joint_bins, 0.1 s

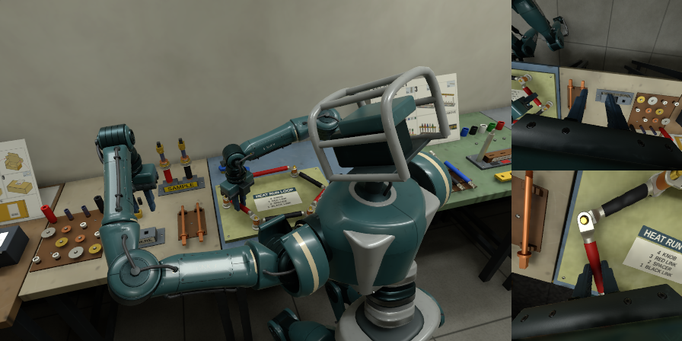R joints 109 -15 -107 67 -65 78 63, 414 155 72, 0 0 -100, 24 -97 0, 18. L joints 153 72 -124 92 109 -116 -7, 371 449 267, 0 -1 -100, 43 90 -1, 33. Torso joints 270. Base. Camera -287 474 822, 69 -38 -62, -52 -85 -6

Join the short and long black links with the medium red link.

128 128 128 128 128 128 128 21 128 128 128 128 128 128 128 76 128 128 128 128
